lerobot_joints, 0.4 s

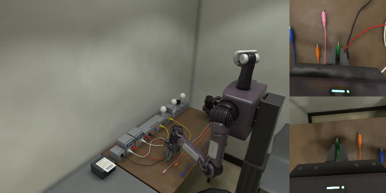R joints -10 15 20 104 -32 -93 104, 384 -444 30, 0 -34 -94, -100 -1 0, 10. L joints -9 15 -14 111 -31 -104 130, 377 226 32, 4 34 -94, 99 -12 0, 10. Torso joints 752. Base. Camera -244 1229 1132, 56 -68 -47, -77 -64 -1
{"right_j1.pos": -10.3, "right_j2.pos": 15.0, "right_j3.pos": 20.2, "right_j4.pos": 103.8, "right_j5.pos": -31.8, "right_j6.pos": -93.2, "right_j7.pos": 104.0, "right_grip.pos": 9, "left_j1.pos": -8.5, "left_j2.pos": 15.1, "left_j3.pos": -14.1, "left_j4.pos": 111.4, "left_j5.pos": -30.8, "left_j6.pos": -104.3, "left_j7.pos": 129.8, "left_grip.pos": 9, "t1.pos": 751.6, "forward.pos": 0.0, "left.pos": 0.0, "turn_left.pos": 0.0}

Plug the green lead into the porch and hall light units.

{"right_j1.pos": 4.4, "right_j2.pos": 16.0, "right_j3.pos": 19.0, "right_j4.pos": 95.8, "right_j5.pos": -37.1, "right_j6.pos": -94.0, "right_j7.pos": 90.0, "right_grip.pos": 0, "left_j1.pos": 6.7, "left_j2.pos": 10.1, "left_j3.pos": -20.8, "left_j4.pos": 107.0, "left_j5.pos": -35.8, "left_j6.pos": -110.2, "left_j7.pos": 126.2, "left_grip.pos": 0, "t1.pos": 752.0, "forward.pos": -0.1, "left.pos": 0.0, "turn_left.pos": 0.0}
